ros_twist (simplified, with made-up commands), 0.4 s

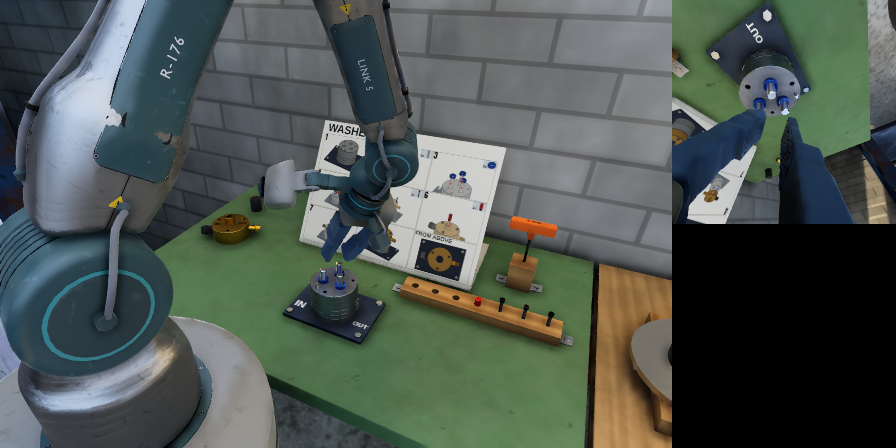R 434 -49 148, 11 45 -88, -65 71 28, 22. Base. Camera -146 -342 601, 77 37 -52, 43 -90 -2

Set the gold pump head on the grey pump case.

twist: {linear: {x: 0.076, y: 0.194, z: 0.053}, angular: {x: -0.20, y: 0.03, z: -0.07}}
gripper: {position: 0.036}
cmd_vel: {linear: {x: 0.000, y: 0.000}, angular: {z: 0.000}}
